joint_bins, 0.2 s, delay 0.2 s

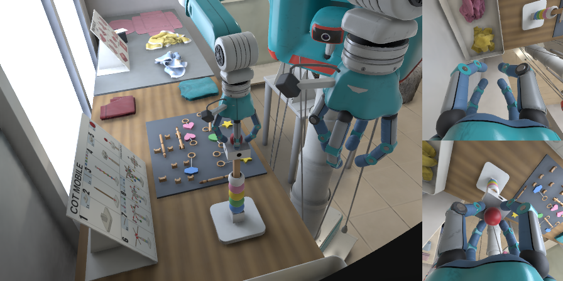R joints 95 20 -90 68 -78 77 23, 501 -16 321, 0 0 -100, -75 -66 0, 39, tips 0 -26 123, 27 0 123, 0 26 123, -26 0 123. L joints 96 39 -70 44 -86 103 -65, 604 256 495, 0 0 -100, 0 -100 0, 30, tips 0 22 123, 22 0 123, 0 -22 123, -22 0 123. Torso joints 637. Base. Camera 946 348 771, -55 -56 -62, -68 73 -6

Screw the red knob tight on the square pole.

125 128 132 128 124 130 43 80 128 128 128 128 128 128 128 128 128 128 128 128 128 128 128 128 128 128 128 61 128 128 128 128 128 128 128 128 128 128 128 128 128 128 128 128
